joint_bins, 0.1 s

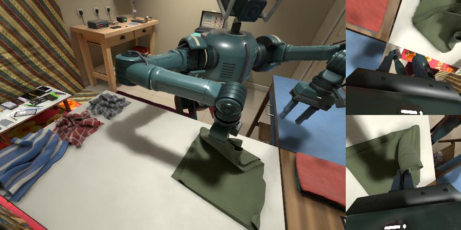R joints 105 61 -100 107 -62 89 8, 392 -236 882, -21 27 -94, -56 75 34, 7. L joints 109 25 -94 97 116 -85 38, 417 31 935, -10 -16 -98, -54 -82 19, 50. Torso joints 254. Base. Camera 687 -544 1275, -72 31 -62, 34 94 7

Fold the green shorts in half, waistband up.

127 129 129 126 128 128 121 16 128 128 128 128 128 128 128 116 128 128 128 128
